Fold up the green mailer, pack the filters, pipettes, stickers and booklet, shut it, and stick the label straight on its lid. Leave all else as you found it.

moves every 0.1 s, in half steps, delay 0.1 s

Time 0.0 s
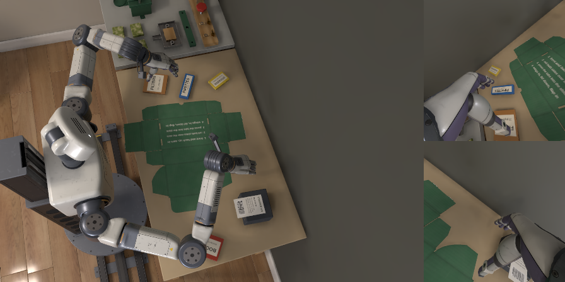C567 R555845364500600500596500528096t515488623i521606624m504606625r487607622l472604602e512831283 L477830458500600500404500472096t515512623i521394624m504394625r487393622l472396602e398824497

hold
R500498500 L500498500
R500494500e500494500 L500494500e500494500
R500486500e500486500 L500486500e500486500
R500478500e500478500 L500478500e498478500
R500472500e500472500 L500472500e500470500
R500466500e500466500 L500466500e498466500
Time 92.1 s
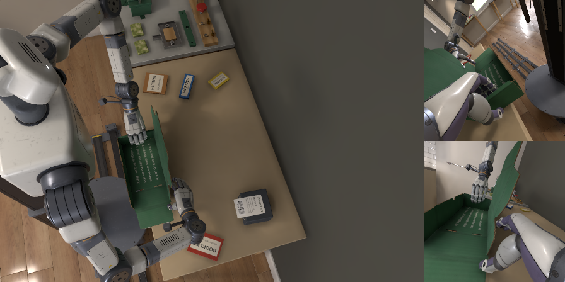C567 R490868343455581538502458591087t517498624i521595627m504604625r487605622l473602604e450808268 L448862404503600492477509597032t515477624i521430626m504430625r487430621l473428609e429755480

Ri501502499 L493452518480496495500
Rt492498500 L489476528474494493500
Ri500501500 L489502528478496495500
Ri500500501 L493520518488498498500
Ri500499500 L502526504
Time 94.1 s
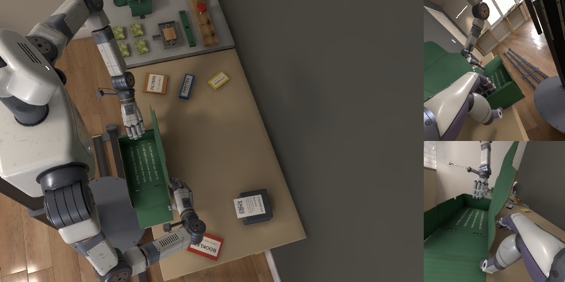C567 R489868343455581538502458591088t517499624i521601626m504604625r487605622l473602604e450808268 L446861407507596474474527593033t515477624i520429626m504429626r488428622l473428609e413757485

hold
hold
Rt493495499
hold
hold
hold
hold
hold
Li501503499m500503499
hold
hold
hold
hold
Li499503500
hold
Lr500502499
hold
hold
hold
hold
hold
Lm500502499
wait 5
Li501503500
hold
Lm500503500
Lr500503500
Li499503499
hold
Li499502499
Lm500502499
hold
hold
hold
Lr500502499
hold
hold
hold
Li501503500
hold
hold
hold
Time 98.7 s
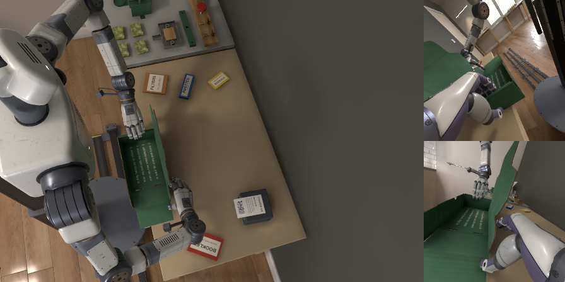C567 R489868343455581538502458591088t517500624i521602625m504604625r487605622l473602604e450808268 L446861408507596474474527593032t515477624i521430625m504429625r488429622l473428609e413757485

hold
Li499502499
Lm501502499r501503500
hold
hold
hold
Rt494495499
hold
Lm499502499
hold
Lr500502499
Lm500503499
hold
hold
Li500503500r499503500
hold
hold
Lm501503500
hold
Lr501502499
hold
hold
hold
Lm500502499
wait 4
Lr500503500
hold
Li501502499m499502499
hold
Lr501502500
Rt495500502i500499500m500496500r500496500l500497502 L500500504t500504500i500498499m500498499r501498500l500495500
R500504496490504502500t497514501i500490500m500487500r500488500l500490505 L502470498t500516501i500484500m500486500r501484500l500484500
R498500490476510503500t498510500r500488500 L506432490502498502500t500517501i499479500m501484500r500482499l500483500
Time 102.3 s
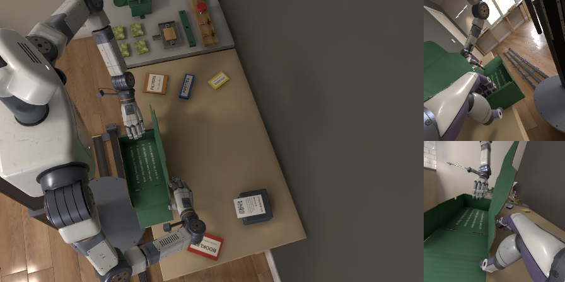C567 R489868343455581538502458591087t517500625i521601626m504603625r487604622l473601604e450808268 L446861408507596475474526593034t515478624i522429625m503429625r488429622l473426609e413757485

R503490480470512499500t499503498i500492499m500488500r500488500l500491503 L517430469508490504500t500513500i499485500m501485500
R507484466470512493500t500503498i500492499m500488500r500488500l500490502 L526458449516480507500i499495500m500493500
R512484442473510485500t500510499i500489500m500488500r500488500l500486501 L530486441520474509500i500501500m500498500
R517486423475508477500t500511500i500489500m500488500r500488500l500487500 L534496441520472509500
R511488420481510475500t500510500i500488500m500488500r500488500l500489500 L532512443520472509500
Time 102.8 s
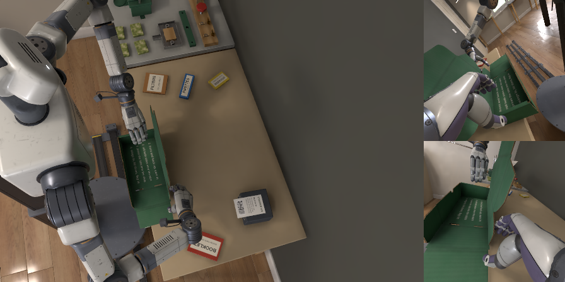C567 R491866335461590521510481598056t515513624i521585625m504582625r487583622l473583610e447804258 L451849399506599485462516591069t515495624i521411625m504411625r488411621l472409609e420750485

R496492432485516477500t500508500i500488500m500490500r500489500l500496500 L530532445518474509500
R474496457493526484500t500502500i500495500m500495500r500495500l500496500 L519560465512482506500
R457500482500534492500t500502500i500494500m500497500r500497500 L509584486506492502500
R446504498506536496500i500498500m500499500 L500588500
R444504504506536498500t501509498i500494499m500497499 L498578502e491552478
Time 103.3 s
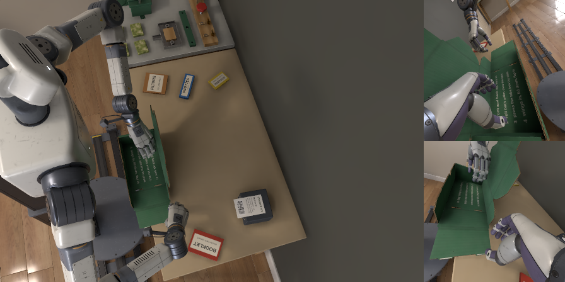C567 R488865320479597516526489596033t515523624i521571626m504570625r487570622l472572609e432795244 L457861389500600498445502584069t515495624i521411625m504412625r488411621l473409609e430765476

R446504502506536498500t500502500i500498500m500499500 L500554500
R446504500506538498500t501507499i500495499m500498500 L500534500
R444504500506538498500t500497501i500501501m500501501 L500522500
R444504500506538498500i501502500 L500520500
R444504502506536498500m500501500 L498522504t501498500
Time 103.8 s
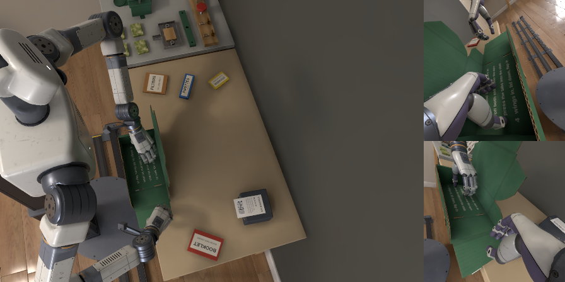C567 R474866321489596527556484581022t516529624i520566625m504567625r487569622l472571609e407790245 L457873389501600498445502584070t514497624i521411625m504412625r488411621l473409609e429773472

R446506502506536498500i500501500
R448504504506536498500 Lt502495501
R448504504506536498500 Lm500500501
R446504504506536498500 Lt502494501
R448504506506536498500e481462481 L498520506t502494501
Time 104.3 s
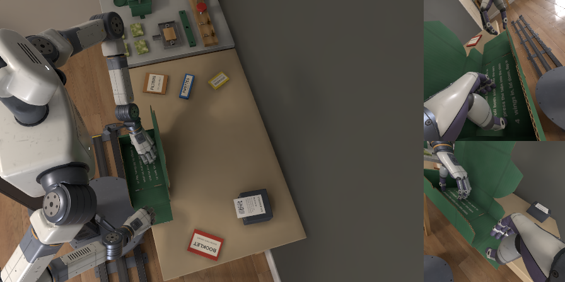C567 R460866322501594535579478557028t515525624i521568626m504568625r487569622l472571609e385782253 L457873388500600499445501584071t514498624i521411625m504412624r488411621l473409609e430773472

R463506525502526500500e471486519 Lt502493501i500501501
R484512547e443514590 Lt503493501m500500502
R508510562e437530626 Lt503492501
R522506561e464534613 Lt503490501
R538506549e489536586 Lt502494501m500500501
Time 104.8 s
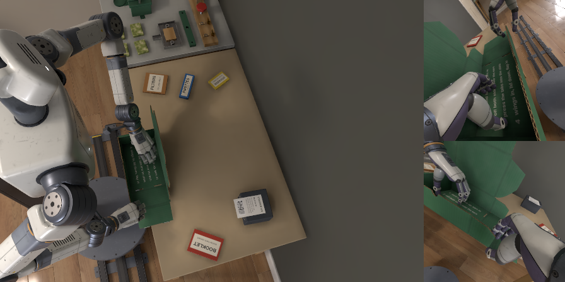C567 R454868332508593536588476541028t515525624i521568626m504568625r487569622l472571609e373783272 L457873388501600499446502584071t514497624i521412626m504412625r488411621l473409609e430773472

R554504544498498502500e507542572 Lt501492501i500502500m500502500
R554500550498498504500e515542571 Lt501488501i500504500m500503500
R542498568498498504500e515536573 Lt501483500i500506500m500504500
R519498581496492508500t500502500e514530567
R497500584492482512500t500503500e516524553
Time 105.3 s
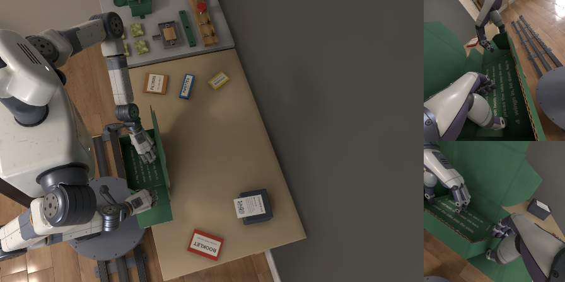C567 R464869344506594535588479543030t515523625i521568626m504568625r487569622l472571609e375791287 L457873388501600499445501584070t514498624i521413626m504413625r488411621l473409609e430773472

R479500569489476514500e517520527 Lt502485500m500503500
R468502555489472516500t501503499e522520501 Lt502487500i500504500m500502500
R473502533492480512500e518514491 Lt502489500i500503500
R487502514 Lt501491500i500502500m500501500
R509498486502508496500e503498474 Lt501492500i500501500
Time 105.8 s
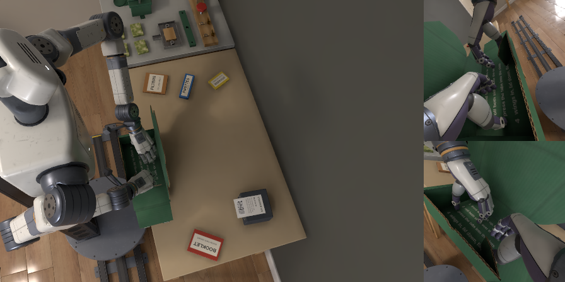C567 R459869360489596527580492560026t514527624i521568626m504568625r487569622l472571609e380796293 L457873388501600499445501584069t514497624i521414626m504413625r488411621l473409609e430773472

R528494459508522488500t502499500e502494446 Lt501493501m500499501
R542492434510526488500e517494417 Lt501494501i500499500
R551492418510522494500t501498501e534496401 Lt501495501m500499500
R555494408508510506500t500499501e566500378
R554500404503498518500e595498363 Lt501496500
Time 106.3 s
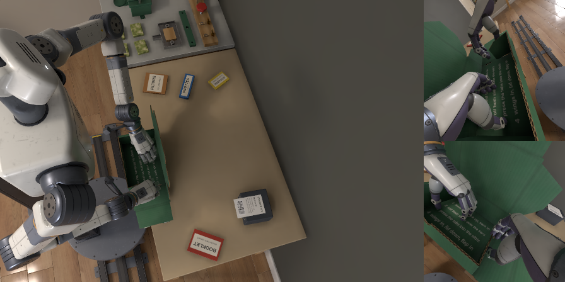C567 R466868348499594533587484547027t516526624i521568626m504568625r487569622l472571609e384795277 L457873388501600499445501584069t514497624i521414626m504413625r488411621l473409609e430773472

R560502400501492524500t499500500e617490364
R565504408499492524500e624480382
R580504443499494518500e617494428
R596504490 Lt501496501
R579508533
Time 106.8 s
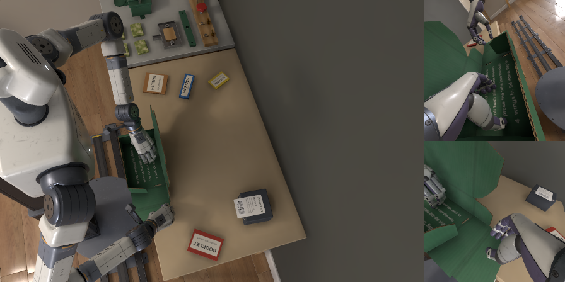C567 R481868325482592535587498550028t515526624i521568626m504568625r487569622l472571609e412793247 L457873388501600499445501584069t514498624i521414625m504413625r488411621l473409609e429773472

R540510557 Li500498500
R494510564
R466510559498498500500
R447508538498498500500
R436502512498496498500
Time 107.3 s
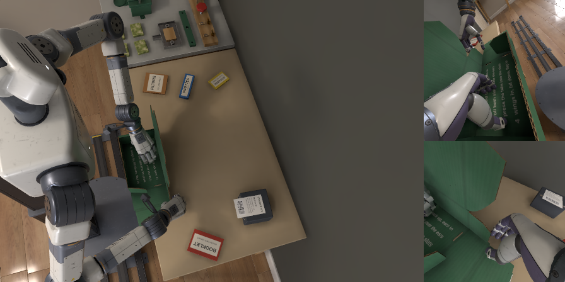C567 R488870337480592534586500551028t515526624i521568626m504568625r487569622l472571609e417802257 L457873388500600499445501584069t514497624i521414625m504413625r488411621l473409609e430773472

R428500511498498492500
R421498527500506488500
R432496546503516484500
R448494558505526480500i501498499e387482594
R472494567505526480500
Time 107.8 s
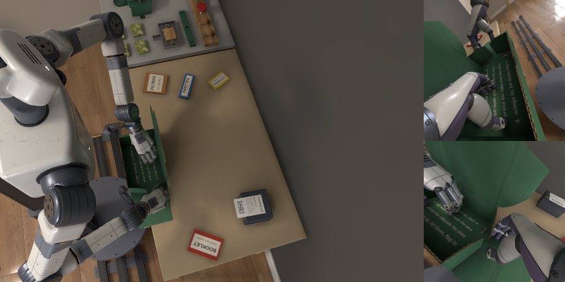C567 R470870344489593535588493547028t515526624i521569626m504568625r487569622l472571609e396799265 L457873388500600499445501584069t514498624i521414625m504413625r488411621l473409609e430773472

R491496570503522482500
R504498552502514488500
R503500526
Ri500501501
Rt501500500
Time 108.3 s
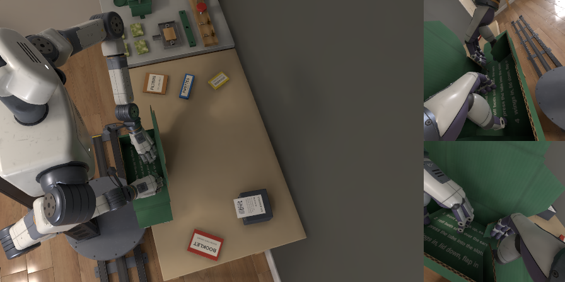C567 R468869357507592537593480532027t515525624i521567625m504568625r487569622l472571609e381796288 L457873388500600499445501584069t514497624i521413625m504412625r488411621l473409609e430773471

hold
hold
hold
Ri500501500
R504502502
hold
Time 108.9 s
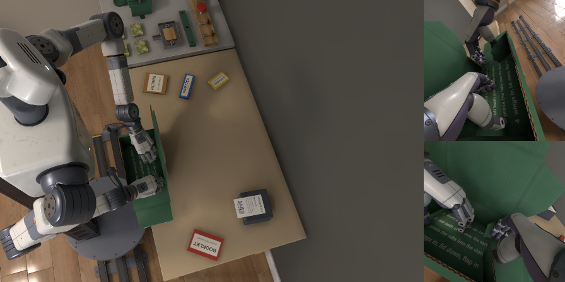C567 R468869357507592538592480532027t515526624i521568626m504568625r487569622l472571609e381796288 L457873388500600499445501584069t514497624i521414625m504413625r488411621l473409609e430773472

hold
Ri499502500
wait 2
R504496458498490508500t500492500i500510500m500508500r500508500l500508500e533504423
R503490414499482516500t500480500i500525499m500516500r500517500l500519500e563496352
R500486390510486512500t500479500i500529498m500517500r500516501 Lt501497500
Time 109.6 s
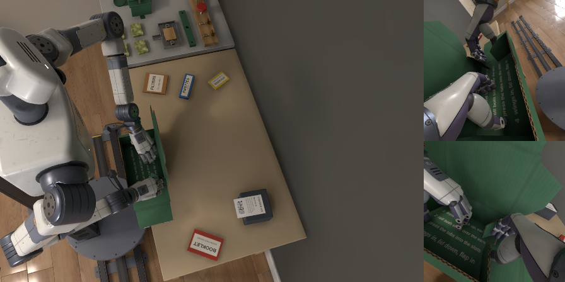C567 R468868352502593537592483537037t515521625i520574625m504573625r487574622l472576610e383797282 L457873388500600499445501584069t514496624i521413625m504412625r488411621l473409609e430773471

R490488388520494507500i501515499m500514500r500514500
R480490391526500503500i501501501l500504499
R478492393530504503500i500495501l500503499
R476502393532504507500i500496501
R476512393532502511500i500498500
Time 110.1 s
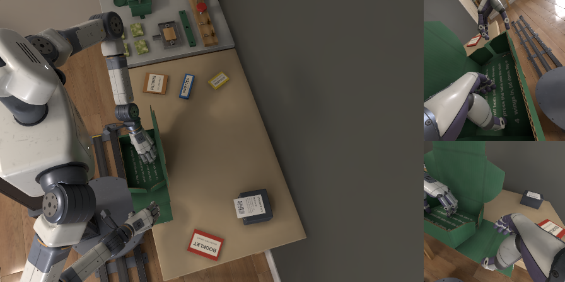C567 R463865324497583555591480535073t515503624i521592625m504590625r487591622l472592608e402782240 L457873388501600499445501584070t514497624i521413625m504412625r488411621l473409609e430773472

R474518391529500515500
R474522397529498517500
R477540415529498517500
R482564439527498517500
R489584480521500517500
